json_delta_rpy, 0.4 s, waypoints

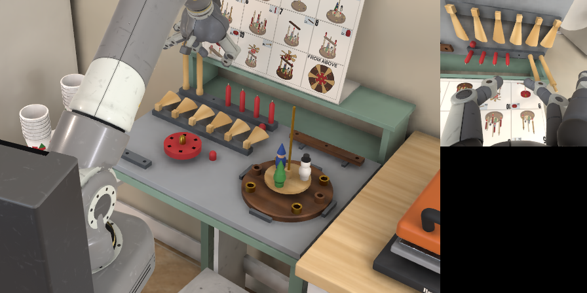R 831 59 210, 45 -2 -89, 19 98 7, 43, tips 0 -34 176, 30 125 157, 0 32 178, -30 125 157. Camera -658 -502 1095, 76 28 -59, 35 -94 2

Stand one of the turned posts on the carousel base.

{"arm": {"position": {"x": 69.8, "y": 67.0, "z": 6.0}, "rotation": {"roll": -0.1, "pitch": -3.5, "yaw": 27.9}, "thumb": {"thumb_x": 0.0, "thumb_y": -0.6, "thumb_z": -0.1}, "index": {"index_x": 0.0, "index_y": -0.1, "index_z": 0.1}, "middle": {"middle_x": 0.0, "middle_y": 0.5, "middle_z": -0.1}, "ring": {"ring_x": 0.0, "ring_y": -0.6, "ring_z": -0.2}}}
